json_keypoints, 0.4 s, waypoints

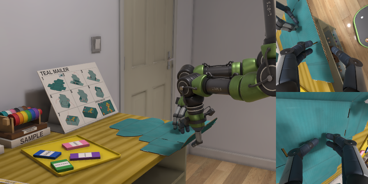R 479 -61 25, -2 46 -89, -12 88 46, 18, tips 0 -17 144, 12 18 146, -12 18 146. L 354 77 46, 41 -45 -80, -75 33 -57, 50, tips 0 34 146, 12 -33 146, -12 -33 146. Base. Camera -248 1217 478, 59 -78 -20, -80 -60 1
{"right": {"points": [481.3, -117.1, 131.6, 481.5, -78.1, 16.5, 477.0, -44.7, 34.1], "thumb": [0.0, -17.1, 144.4], "index": [11.5, 18.0, 146.3], "middle": [-11.5, 18.0, 146.3]}, "left": {"points": [305.4, 130.3, 141.8, 327.9, 88.2, 26.3, 380.6, 65.1, 66.2], "thumb": [0.0, 34.5, 145.7], "index": [11.5, -32.5, 146.4], "middle": [-11.5, -32.7, 146.4]}, "base": [0.0, 0.0, 0.000]}

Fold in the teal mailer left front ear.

{"right": {"points": [478.9, -119.2, 118.8, 480.5, -94.9, -4.1, 472.0, -31.5, 29.6], "thumb": [0.0, -51.1, 148.3], "index": [11.5, 18.4, 146.4], "middle": [-11.5, 18.4, 146.4]}, "left": {"points": [308.5, 136.6, 139.0, 328.0, 94.0, 23.1, 381.2, 69.7, 62.4], "thumb": [0.0, 34.5, 145.6], "index": [11.5, -32.9, 146.5], "middle": [-11.5, -33.1, 146.4]}}
